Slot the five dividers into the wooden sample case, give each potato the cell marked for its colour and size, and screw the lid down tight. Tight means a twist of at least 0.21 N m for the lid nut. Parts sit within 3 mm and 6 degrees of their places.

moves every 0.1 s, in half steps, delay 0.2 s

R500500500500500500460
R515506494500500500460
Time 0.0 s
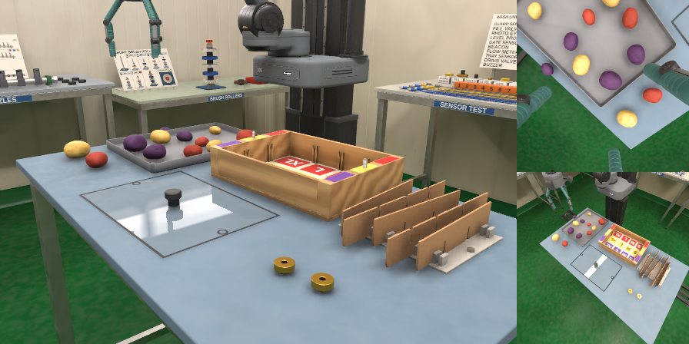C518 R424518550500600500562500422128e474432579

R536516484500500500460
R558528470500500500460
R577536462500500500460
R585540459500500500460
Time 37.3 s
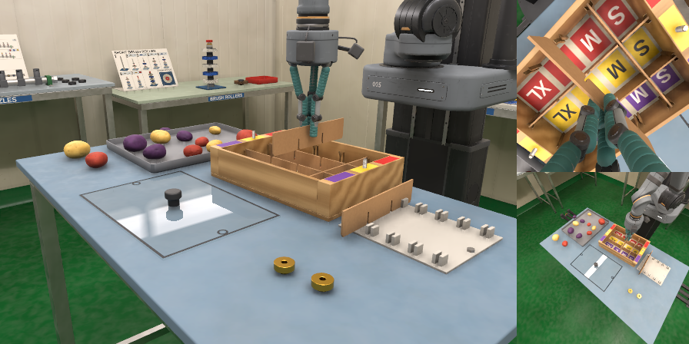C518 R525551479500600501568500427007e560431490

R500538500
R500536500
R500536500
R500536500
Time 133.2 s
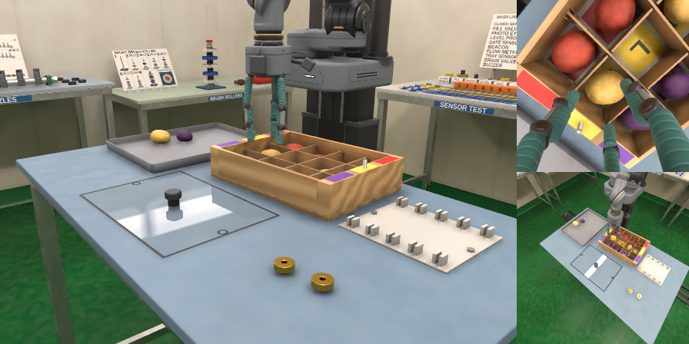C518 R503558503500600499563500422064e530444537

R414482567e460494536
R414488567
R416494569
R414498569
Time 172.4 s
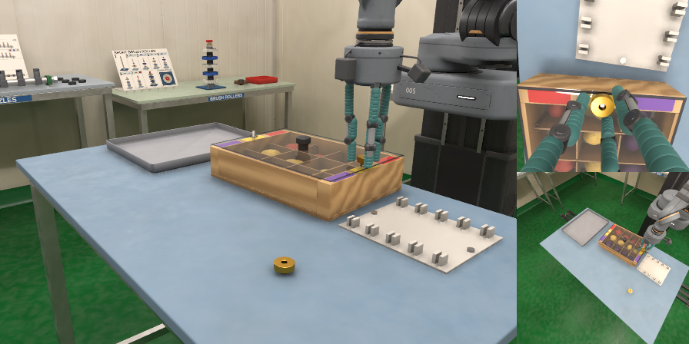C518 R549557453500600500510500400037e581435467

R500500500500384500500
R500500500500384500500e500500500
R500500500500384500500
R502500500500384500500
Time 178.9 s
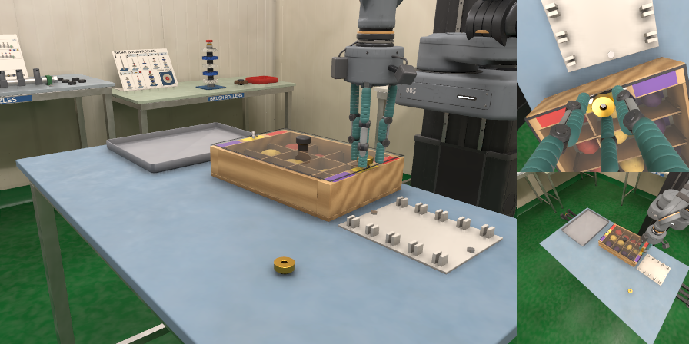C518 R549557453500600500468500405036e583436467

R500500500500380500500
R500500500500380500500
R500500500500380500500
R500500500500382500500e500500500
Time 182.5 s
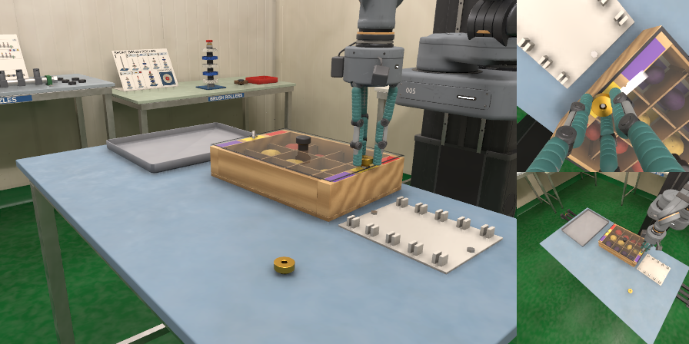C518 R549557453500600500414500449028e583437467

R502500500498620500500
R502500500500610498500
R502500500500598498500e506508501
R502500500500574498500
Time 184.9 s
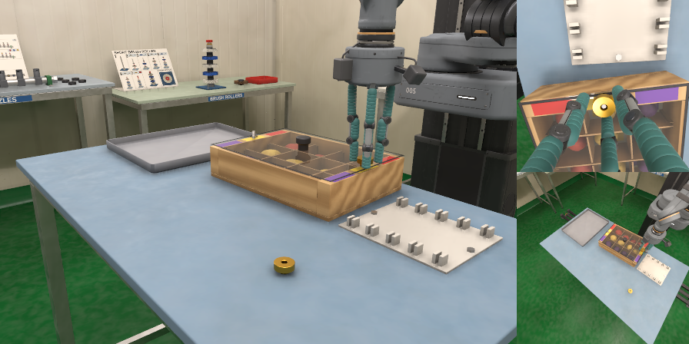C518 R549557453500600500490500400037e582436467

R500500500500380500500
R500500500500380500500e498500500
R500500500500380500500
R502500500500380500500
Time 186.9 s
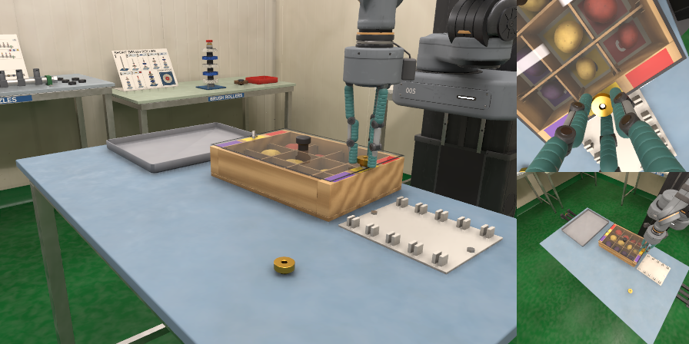C518 R549557453500600500573500569029e579434467

R502500500498620500500
R502500500498620500500
R502500500498622500500e508510501
R502500500498620500500
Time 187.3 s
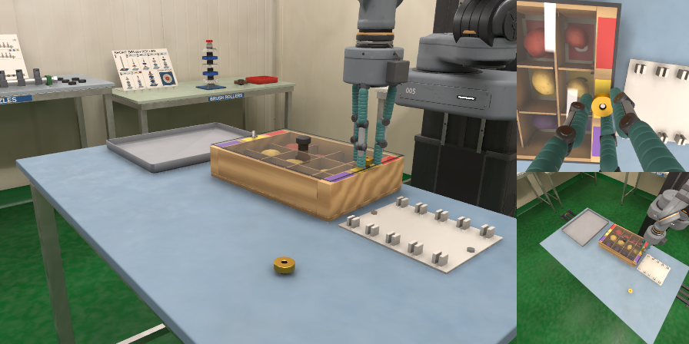C518 R549558453500600500599500487028e580435466

R502500500498620500500
R502500500498622500500
R502500500498622500500
R502500500498620500500
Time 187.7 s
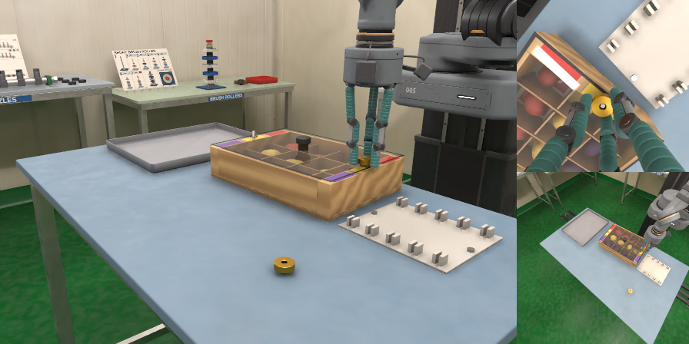C518 R549558453500600500551500414029e581436466

R502500500498620500500
R502500500498620500500
R502500500498620500500
R502500500498620500500e511508505
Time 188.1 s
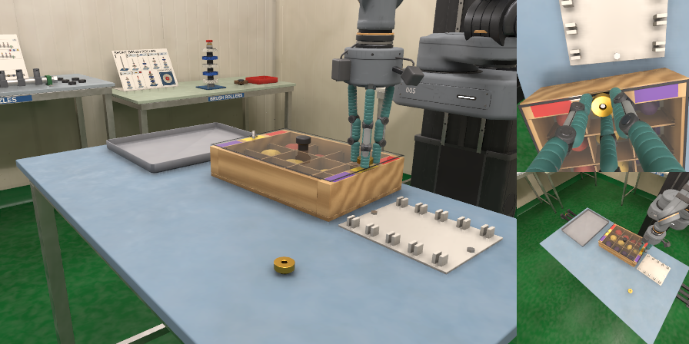C518 R549558453500600501465500406029e582436467

R502500500498620500500
R502500500498622500500
R502500500500622500500
R502500500500618500500
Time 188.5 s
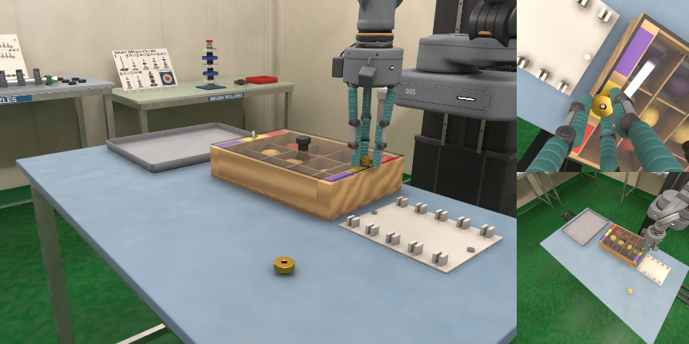C518 R549558453500600500405500469029e584438467

R502500500498610500500
R502500500498598500500
R502500500500574500500
R502500500500548498500
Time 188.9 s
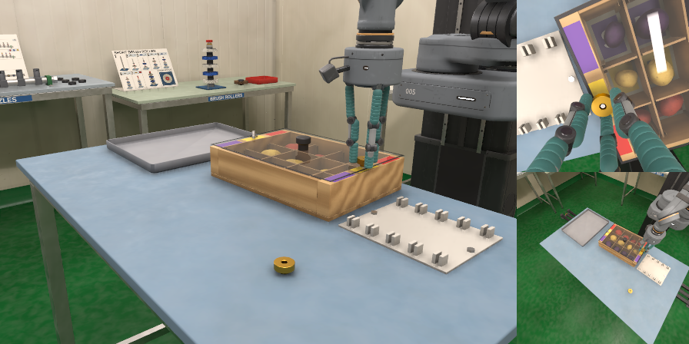C518 R549558453500600500415500552029e584438467

R502500500500526498500
hold
hold
R502500500500482500515
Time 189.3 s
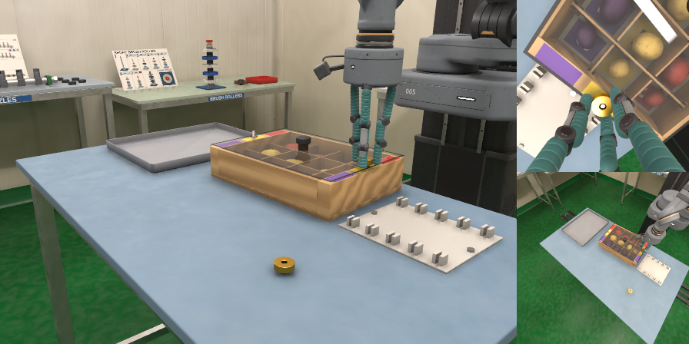C518 R549558453500600500442500582028e584438467

R502500500500462500508
R500500500500436500500
R498500500500414500500
R498500500500396500500
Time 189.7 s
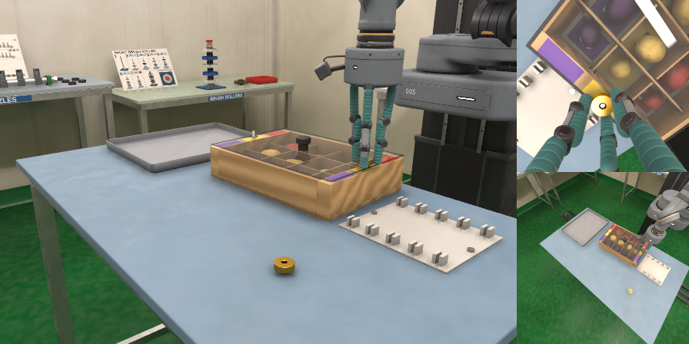C518 R549558454500600500433500574033e584438467

R500500500500386500500
R500500500500380500500e500500500
R500500500500380500500
R500500500500380500500
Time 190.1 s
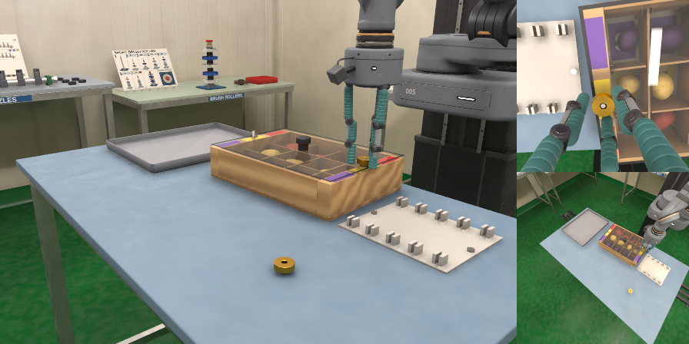C518 R549558454500600500400500510037e583437467

R498500500500380500500
R498500500500380500500
R500500500500378500500
R502500500500380500500
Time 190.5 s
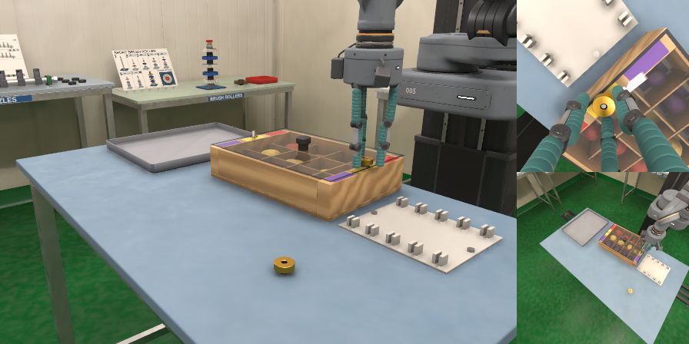C518 R549558453500600500430500428037e583437467

R500500500500380500500
R500500500500380500500
R500500500500380500500e500500500
R500500500500380500500
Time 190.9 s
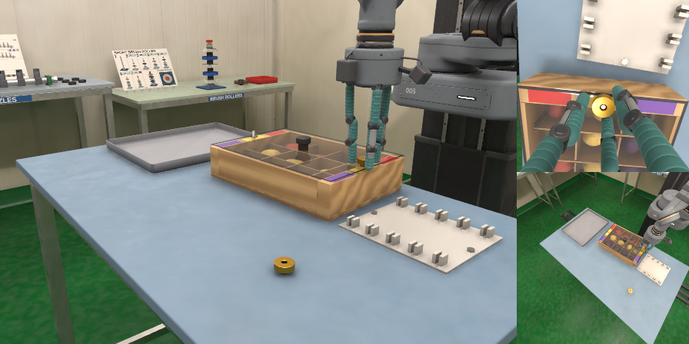C518 R549558453500600500513500401037e581436466

R500500500500380500500
R498500500500380500500
R498500500500380500500
R502500500500380500500
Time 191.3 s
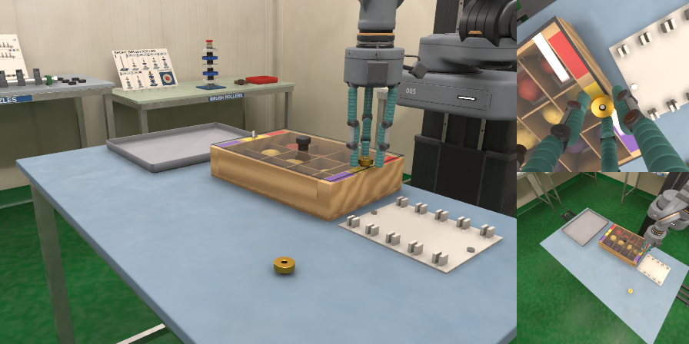C518 R549558453500600500586500448037e581435466

R502500500500380500500
R500500500500380500500
R498500500500382500500e496500500
R500500500500390500500
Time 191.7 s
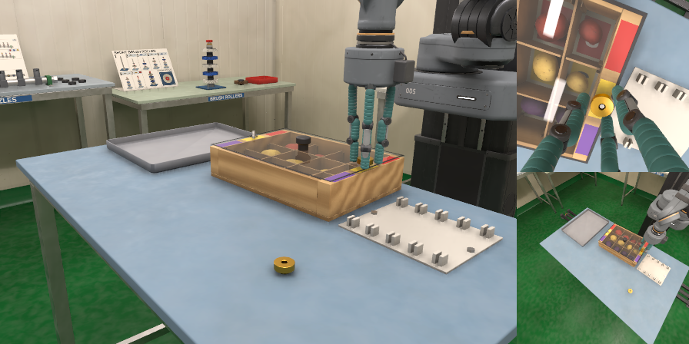C518 R549558453500600500594500535037e579434466

R502500500500402500500
R500500500500426500500
R498500500500454500463
R500500502500492500500
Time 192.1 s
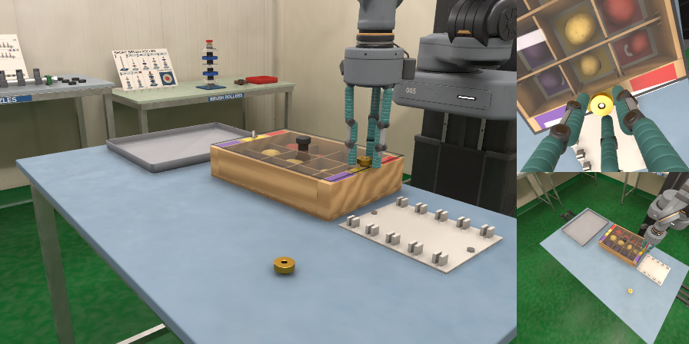C518 R549558453500600500539500592037e578434466

R502500500500528500500
R500500500500558500500
R502500500500580500500
R502500500500602500500
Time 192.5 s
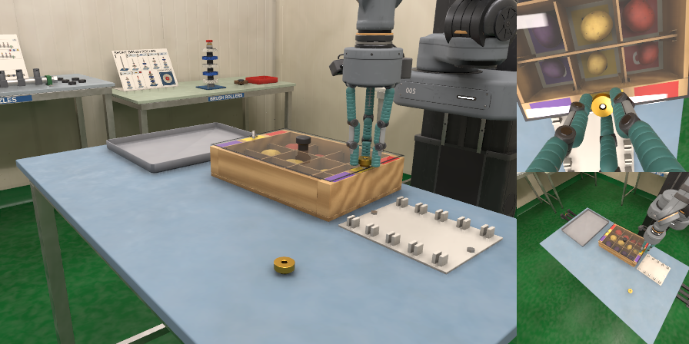C518 R549558454500600500529500596029e577434467

R502500500500614500500
R502500500500620500500
R502500500500620498500
R502500500500620498500
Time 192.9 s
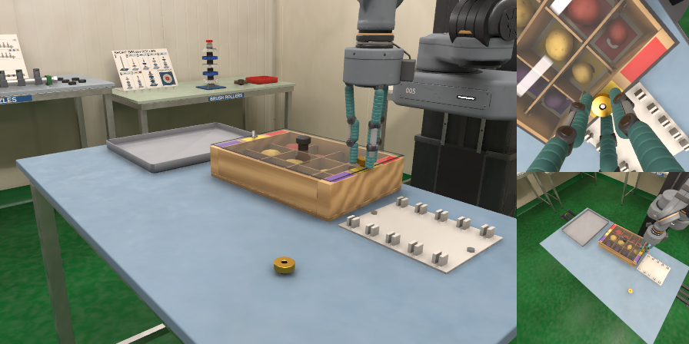C518 R549558454500600500585500553028e579434466

R502500500498620498500e510506503
R502500500498622500500
R502500500500622500500
R502500500498622500500
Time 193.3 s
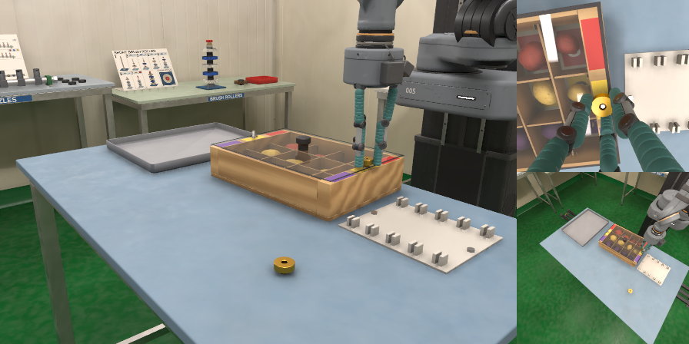C518 R549558453500600500595500468027e580435466

R500500500498620500500
R502500500498620500500
R502500500498616500500
R502500500498600500500
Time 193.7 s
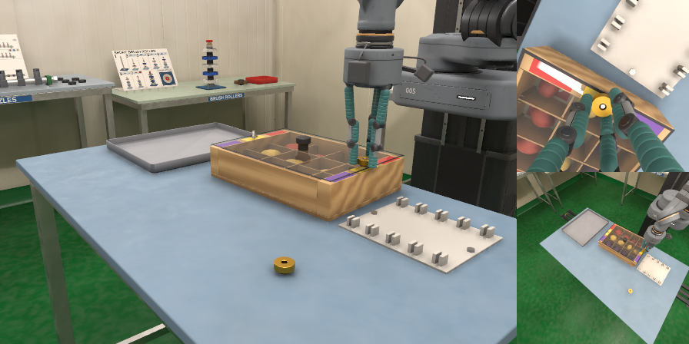C518 R549558453500600500533500406027e581436467

R502500500498580500500
R502500500498568500500
R502500500500566500500
R502500500500566498500
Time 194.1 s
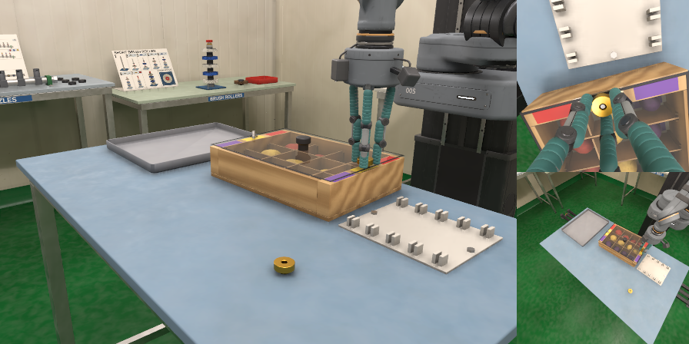C518 R549558453500600500460500408027e582436467

R502500500498568498500e508506505
R502500500498568500500
R502500500500568500500
R502500500500568500500
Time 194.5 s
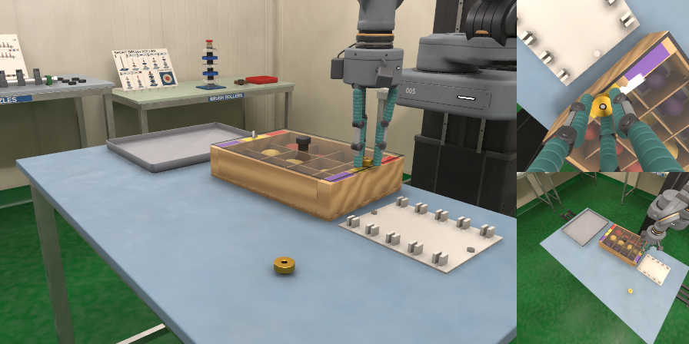C518 R549558453500600500421500438027e583437467

R502500500500566500500
R502500500498552500500
R500500500500488500500
hold
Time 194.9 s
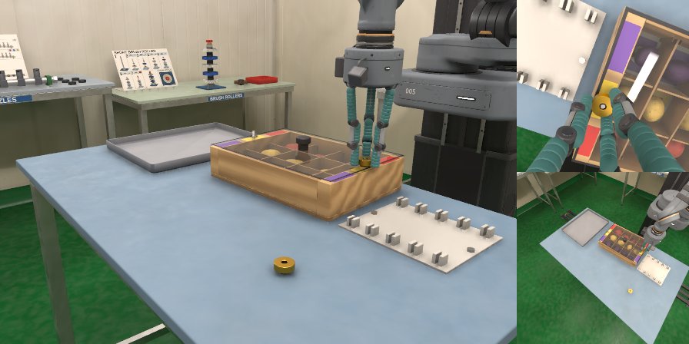C518 R549558453500600500402500481027e584438467

hold
hold
hold
R500500500500498500515
hold
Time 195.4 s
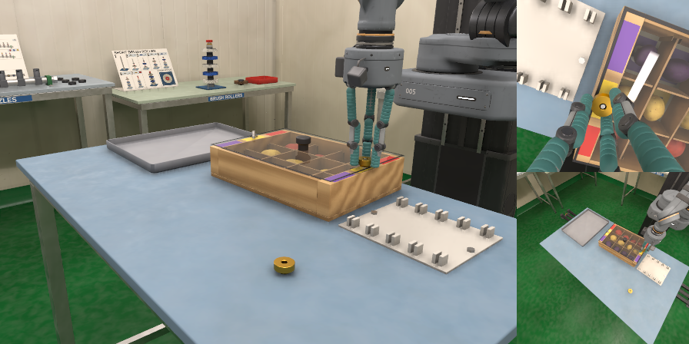C518 R549558453500600500403500477027e583438467

R500500500500498500500
hold
R500494500
R500476500
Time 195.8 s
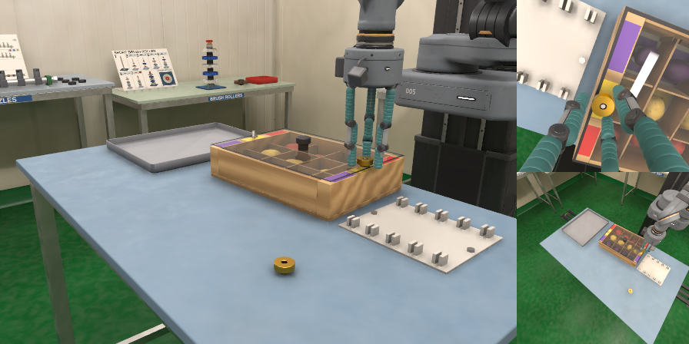C518 R549558453500600500403500476043e583438467

R497460494500496500505
R488462479500486500500
R476474461500474500500
R462490442500464500500
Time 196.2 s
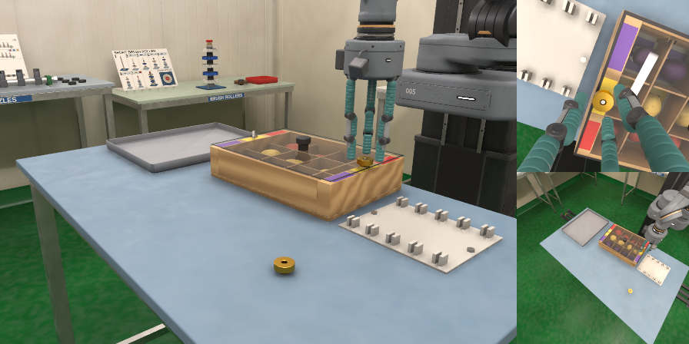C518 R549553453499600500403500475043e586435468

R453500429500456500500
R452508424500454498500
R452512424498452500500
R452516424498452500500
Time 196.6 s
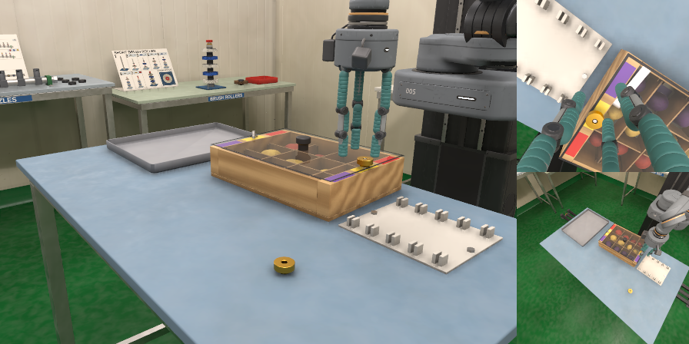C518 R541550442499600501413500451047e582437462

R452518422498452500500
R452520422498452502500
R452522424496452502500
R452522424496452500500
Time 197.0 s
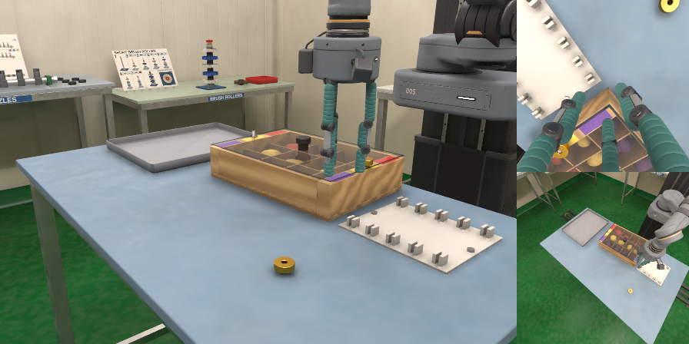C518 R531553426500600501435501424047e571445452

R452524422498452500500
R450528422498452502500
R452530424496452502500
R455530429496454502500
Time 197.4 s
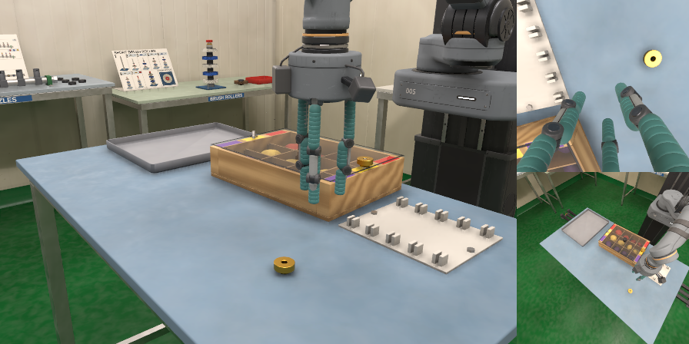C518 R521558409501600501466502406047e560455442

R459528437496460502500
R469526452496472500500
R479522470498482500500
R490512485498490502500
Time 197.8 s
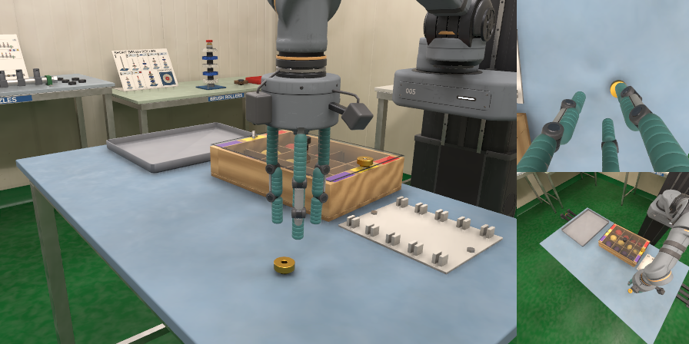C518 R511564395500600501499501400047e550470434

hold
hold
hold
hold
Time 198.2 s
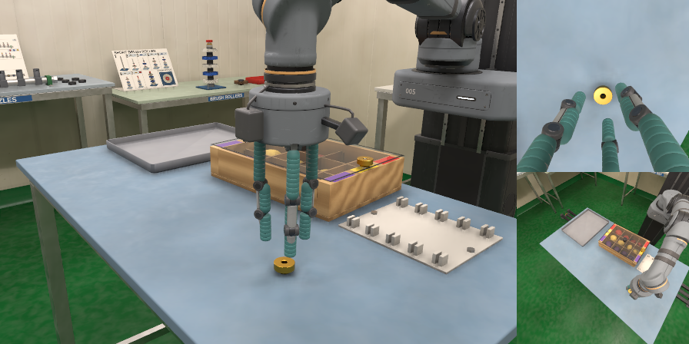C518 R508567391500600501508501400047e547476432

hold
R500502500
hold
hold
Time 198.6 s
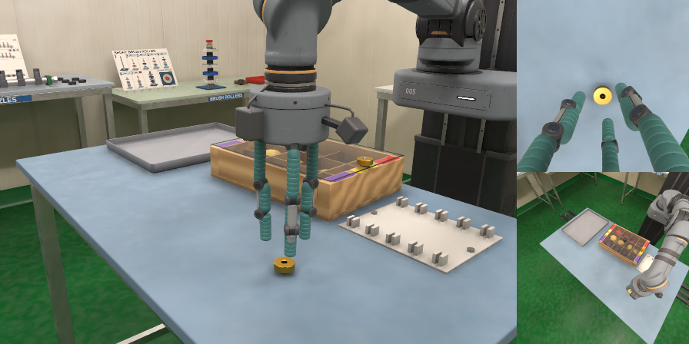C518 R508567391500600500508500400047e547475432

hold
R496524502500502500500
R494546503
R496552504500502498500
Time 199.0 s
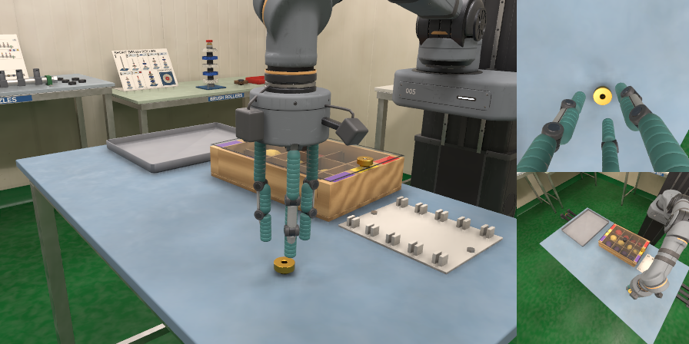C518 R508567391499600500508500400047e547476432

R496540502
R500522500
R500508500
hold
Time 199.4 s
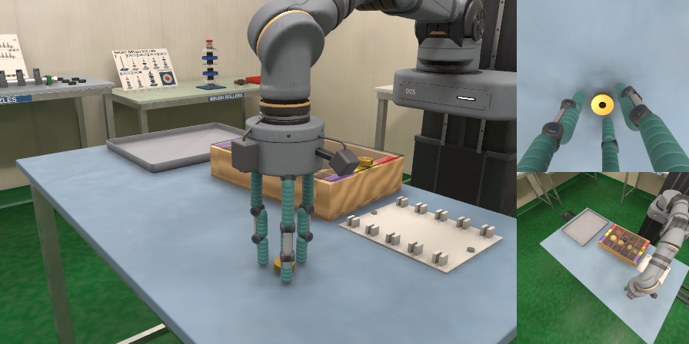C518 R507577391501600500507500400047e545482432

R500500500500500500460
R500500500500500500460
R500500500500500500460
R500500500500500500460
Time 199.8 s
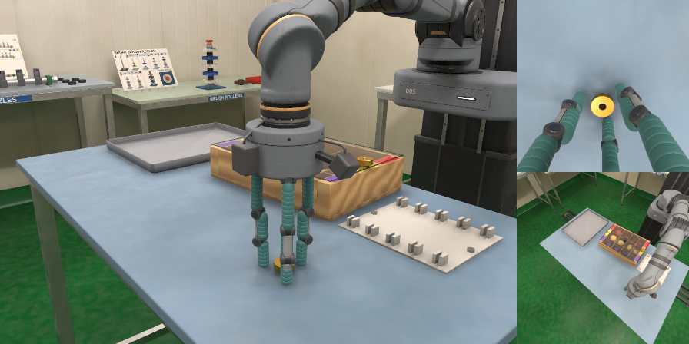C518 R507578391501600500507500400043e545482431

hold
hold
hold
hold
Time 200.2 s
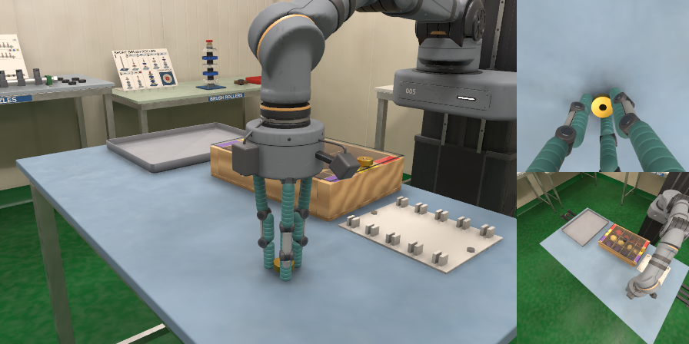C518 R507578391500600500507500400028e545482431

hold
hold
hold
hold
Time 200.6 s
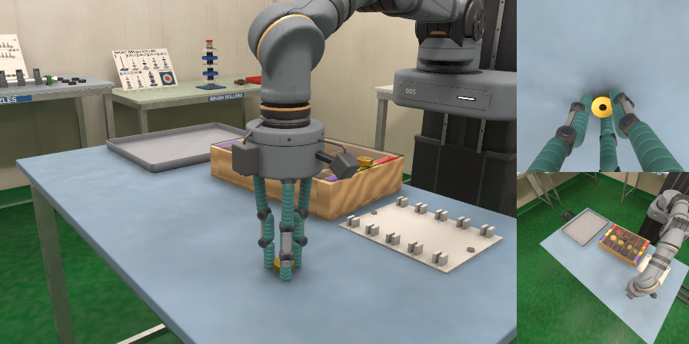C518 R507578391500600500507500400027e545482431

R502500500
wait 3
R499480506500496500500
R498462518500490500500
R495452542500478500500
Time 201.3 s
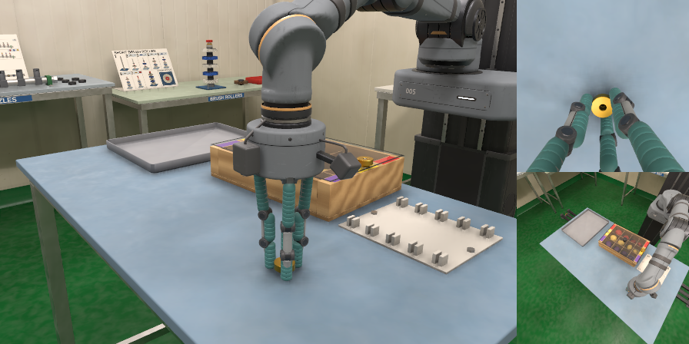C518 R508578391500600500507500400027e545482431

R493454564500464500500e508434537
R491458584500452500500
R492462596502444500500
R491466602502440500500
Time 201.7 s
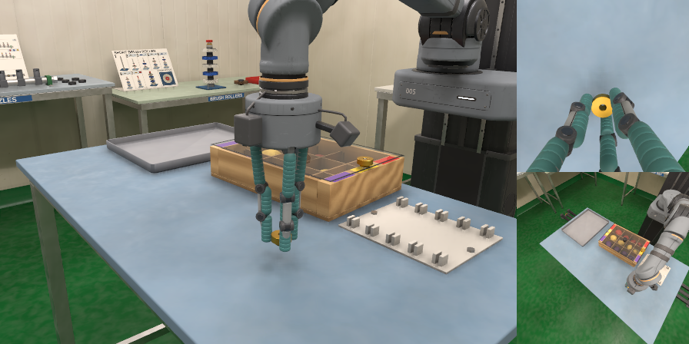C518 R507569399500600499523499403027e546470437

R489470603502440498500
R489474605502440498500
R489476603502440498500
R489478603504438500500
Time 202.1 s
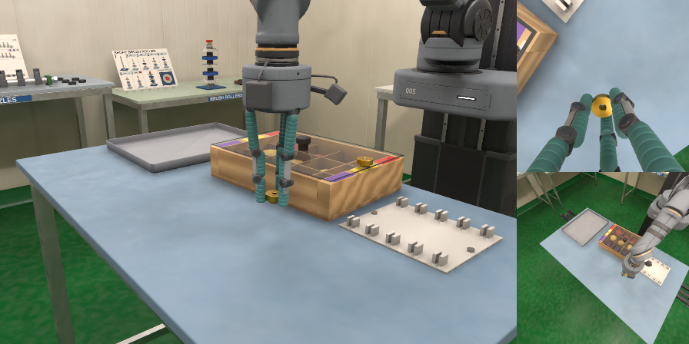C518 R505561420499600499562499421027e547455449

R489480603504440500500
R489480601502440498500
R487482603502440498500
R489484603502440498500
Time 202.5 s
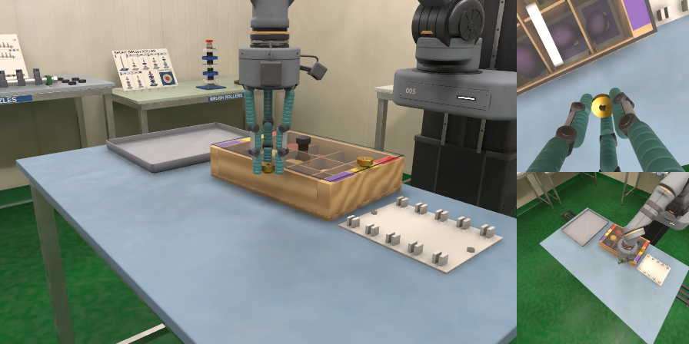C518 R503556442499600499590500456027e546446463

R489484603502438500500
R489484601500438500500
R489486601500440500500
R489488603502440500500
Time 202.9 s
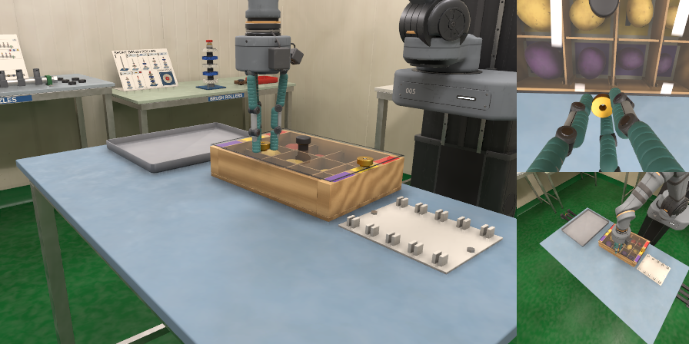C518 R501552465500600499600500501027e544440476

R487490603502440500500
R487492601502440500500e490496553
R489496599502440500500
R492498590502446500500
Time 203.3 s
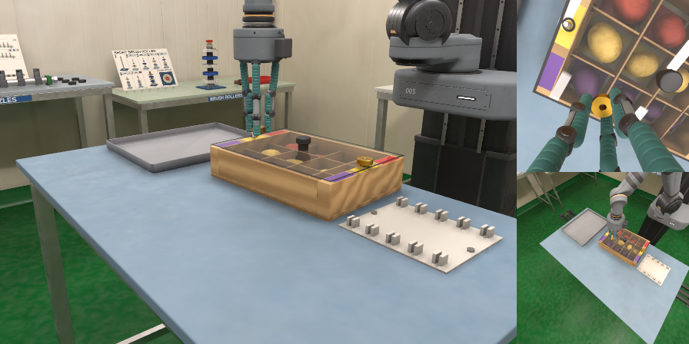C518 R498550487500600499590501544027e543436490

R492502578502454500500
R492508555502466500500
R496512534502478500500
R498508514502488500500
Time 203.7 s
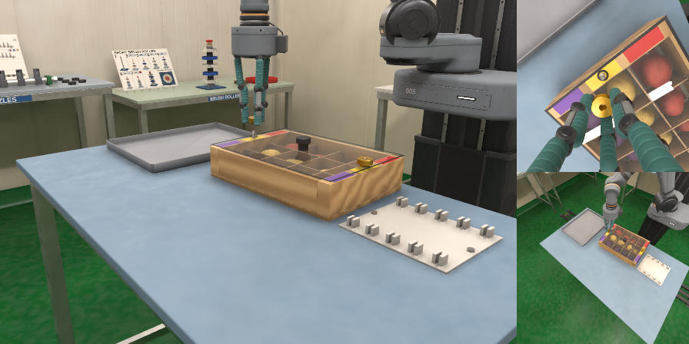C518 R497549506500600499565501576027e540436501

hold
R500500500
hold
R500500500500502500500
